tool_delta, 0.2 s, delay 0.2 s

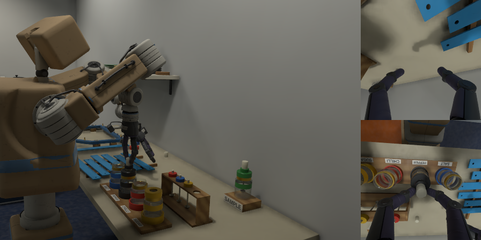R -172 370 1186, -1 100 5, -51 -5 86, 22, tips 0 -19 145, 0 20 146. L -105 427 1417, 52 85 7, -13 0 99, 72, tips 0 44 146, 0 -44 147. Base. Camera 527, 1 18 98, 100 -4 0

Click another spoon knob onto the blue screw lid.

R442501472493486452516t500491501i500508500 L500499499500500500499t500500500i500500500 B500500500
